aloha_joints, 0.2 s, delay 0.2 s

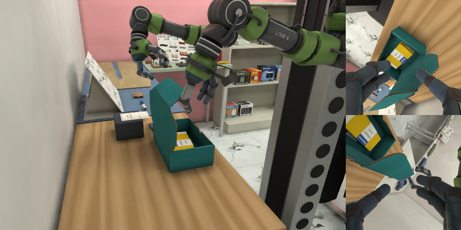R joints 1 8 98 32 -95 -131, 478 -57 289, -35 81 -47, -67 14 73, 42, tips 0 -30 145, 12 29 146, -12 29 146. L joints 1 -14 125 -1 -81 -142, 409 171 243, -5 -39 -92, 83 49 -26, 41, tips 0 30 146, 12 -29 146, -12 -29 146. Torso joints 833. Base. Camera 610 748 464, -21 -90 -39, -97 23 0
[0.013, -0.242, 2.173, -0.009, -1.412, -2.477, 0.33, 0.000, 0.030, 0.146, 0.012, -0.029, 0.146, -0.012, -0.029, 0.146, 0.016, 0.134, 1.715, 0.566, -1.650, -2.280, 0.33, 0.000, -0.030, 0.145, 0.012, 0.029, 0.146, -0.012, 0.029, 0.146, 0.833, 0.000, 0.000, 0.000]

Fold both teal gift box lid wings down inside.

[0.225, 0.040, 1.782, 0.385, -1.499, -2.812, 0.33, 0.000, 0.030, 0.146, 0.012, -0.029, 0.146, -0.012, -0.028, 0.146, 0.121, 0.163, 1.615, 0.451, -1.526, -2.807, 0.34, 0.000, -0.030, 0.145, 0.012, 0.029, 0.146, -0.012, 0.029, 0.146, 0.833, 0.000, 0.000, 0.000]
